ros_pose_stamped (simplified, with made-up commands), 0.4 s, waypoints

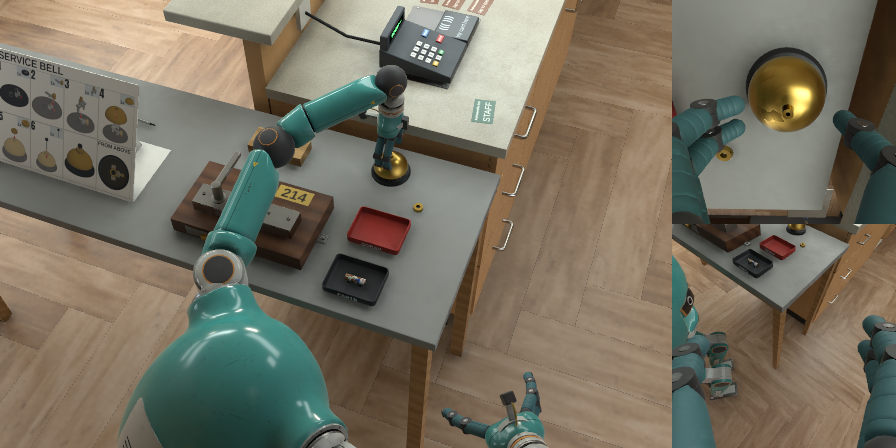R 344 -323 271, 28 78 -56, 96 -26 11, 126, tips 0 -75 146, 12 74 147, -12 74 147. L 639 385 73, 1 0 -100, 83 56 1, 75, tips 0 52 146, 12 -40 142, -12 -41 144. Base. Camera -147 -720 1520, 30 54 -79, 84 -54 -5
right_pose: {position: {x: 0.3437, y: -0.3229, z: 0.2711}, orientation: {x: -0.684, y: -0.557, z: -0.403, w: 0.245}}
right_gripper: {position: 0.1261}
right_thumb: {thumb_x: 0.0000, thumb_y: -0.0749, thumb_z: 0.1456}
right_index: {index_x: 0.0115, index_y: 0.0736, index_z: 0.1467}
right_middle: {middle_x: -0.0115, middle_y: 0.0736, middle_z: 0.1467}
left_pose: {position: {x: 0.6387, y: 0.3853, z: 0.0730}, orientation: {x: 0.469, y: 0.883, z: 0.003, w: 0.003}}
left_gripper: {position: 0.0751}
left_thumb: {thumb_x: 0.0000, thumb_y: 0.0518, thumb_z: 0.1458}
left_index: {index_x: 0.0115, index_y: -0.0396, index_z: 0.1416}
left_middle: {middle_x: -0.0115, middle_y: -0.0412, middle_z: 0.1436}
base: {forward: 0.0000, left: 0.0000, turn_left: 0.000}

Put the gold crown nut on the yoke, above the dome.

left_pose: {position: {x: 0.6378, y: 0.3654, z: 0.0909}, orientation: {x: 0.544, y: 0.839, z: 0.004, w: 0.003}}
left_gripper: {position: 0.0461}
left_thumb: {thumb_x: 0.0000, thumb_y: 0.0365, thumb_z: 0.1344}
left_index: {index_x: 0.0115, index_y: -0.0252, index_z: 0.1304}
left_middle: {middle_x: -0.0115, middle_y: -0.0262, middle_z: 0.1304}
base: {forward: 0.0000, left: 0.0002, turn_left: 0.000}
